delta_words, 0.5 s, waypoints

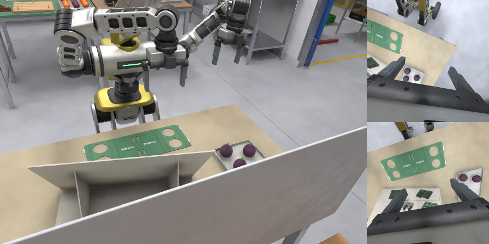R -27 435 761, 0 100 0, 92 0 39, 110. L 203 448 1006, -10 99 -10, 83 14 54, 110. Base. Camera 712, 4 61 79, 100 -7 0

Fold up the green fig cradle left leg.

R right 0 L right 23 down 49 away 2 tipnear 5 ccw 7 tipleft 10 B500500500
